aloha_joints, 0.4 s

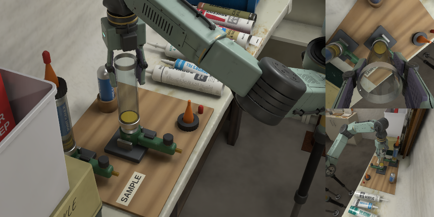R joints -50 119 72 88 -120 -106 -153, 704 -17 234, 0 0 -100, -97 -26 0, 50. Torso joints 618. Base. Camera 700 813 877, -7 -74 -67, -100 9 0
[-0.867, 2.082, 1.259, 1.542, -2.091, -1.856, -2.663, 0.41, 0.618, 0.000, 0.000, 0.000]

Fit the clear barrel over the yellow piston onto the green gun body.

[-0.880, 2.073, 1.279, 1.579, -2.089, -1.821, -2.672, 0.38, 0.618, 0.000, 0.000, 0.000]
